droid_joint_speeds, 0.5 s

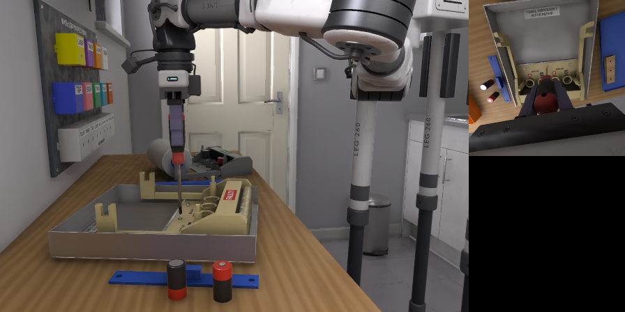R joints -45 99 78 120 75 96 -53, 628 -113 180, -1 0 -100, -41 -91 0, 31. Torso joints 673. Base. Camera 861 565 278, -45 -87 -19, -89 46 -1

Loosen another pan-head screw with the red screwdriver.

[0.01, -0.09, -0.04, -0.01, 0.05, 0.07, 2.09, 0.81, 0.001, 0.000, 0.000, 0.000]
